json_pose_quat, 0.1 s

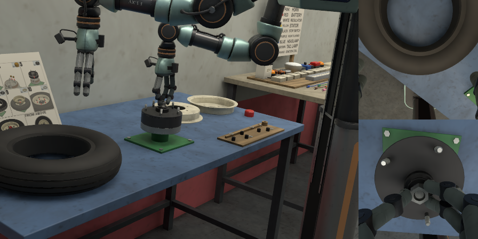R 429 -241 150, 0 0 -100, -52 -85 0, 14, tips 0 -16 145, 12 15 146, -12 15 146. L 639 91 255, 0 0 -100, 0 -100 0, 126, tips 0 75 145, 12 -74 147, -12 -74 147. Base. Camera 451 1333 528, -5 -96 -27, -100 3 9
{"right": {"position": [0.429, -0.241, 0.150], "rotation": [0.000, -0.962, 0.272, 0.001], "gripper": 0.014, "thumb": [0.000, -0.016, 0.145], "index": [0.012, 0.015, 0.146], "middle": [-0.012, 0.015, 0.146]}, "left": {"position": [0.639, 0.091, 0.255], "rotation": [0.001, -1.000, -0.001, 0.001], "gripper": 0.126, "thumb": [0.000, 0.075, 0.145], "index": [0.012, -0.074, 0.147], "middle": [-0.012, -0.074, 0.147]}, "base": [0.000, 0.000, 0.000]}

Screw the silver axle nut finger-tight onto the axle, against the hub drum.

{"right": {"position": [0.430, -0.242, 0.151], "rotation": [0.001, -0.862, 0.508, 0.001], "gripper": 0.000, "thumb": [0.000, -0.012, 0.144], "index": [0.012, 0.012, 0.145], "middle": [-0.012, 0.012, 0.145]}, "left": {"position": [0.638, 0.091, 0.256]}}
